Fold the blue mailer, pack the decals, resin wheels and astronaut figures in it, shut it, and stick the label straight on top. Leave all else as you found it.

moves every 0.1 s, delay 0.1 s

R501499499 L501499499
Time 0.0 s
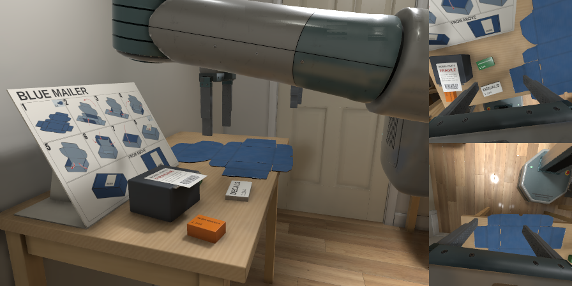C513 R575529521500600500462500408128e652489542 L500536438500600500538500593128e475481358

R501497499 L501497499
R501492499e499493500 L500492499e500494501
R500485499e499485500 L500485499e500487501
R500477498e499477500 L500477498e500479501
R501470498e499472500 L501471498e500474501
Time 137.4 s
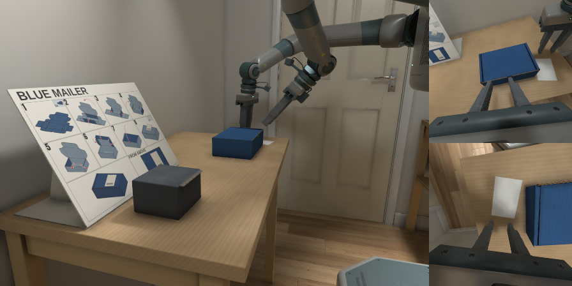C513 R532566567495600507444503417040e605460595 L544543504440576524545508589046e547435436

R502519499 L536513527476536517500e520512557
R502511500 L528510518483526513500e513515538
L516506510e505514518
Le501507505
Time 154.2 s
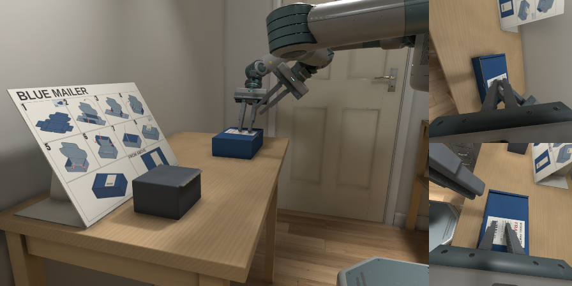C513 R527554520479584450406496534029e607466597 L537532507432570524434428523014e541476417

R506456533503500498525e514472514 L501500499500500500540
R508453546503500497500 L502498499500500501526
R511458556504500496500
R510463556504500496500
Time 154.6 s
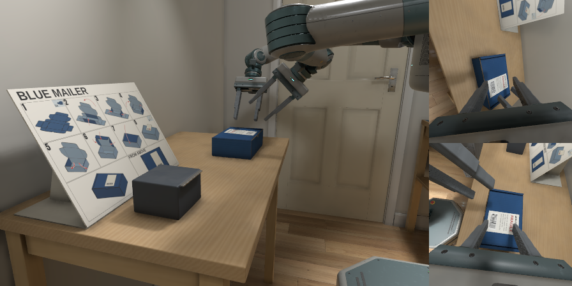C513 R528542531481586453406498534070e611458601 L536532507432569524435428523070e541476417

R507474541
hold
hold
R501498500
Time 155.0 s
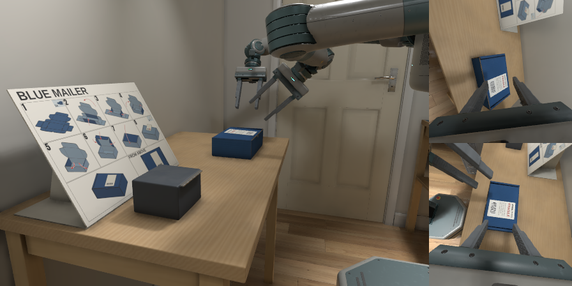C513 R531534544484588455406500534070e618454606 L536532507432569524435428523070e541476418

hold
hold
hold
hold
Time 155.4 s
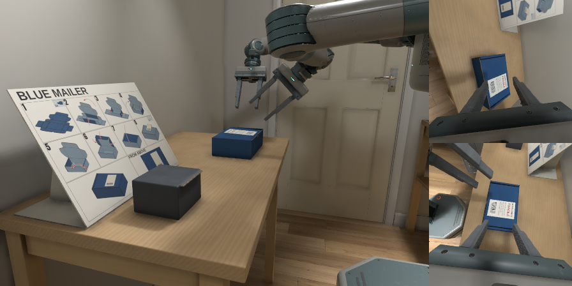C513 R531534544484588456406500534070e618453606 L536532507432569524435428523070e541476418

L501499499
hold
hold
hold
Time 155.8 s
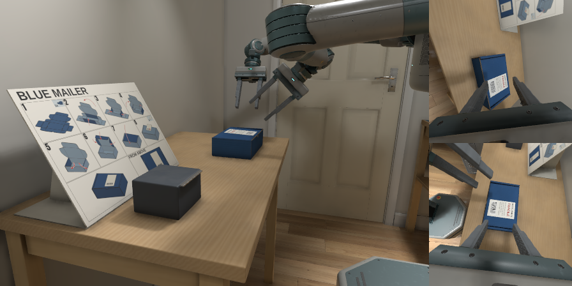C513 R531534544484588456406500534070e618453606 L537532507432569524435428523070e541476418

hold
hold
L501499499
done
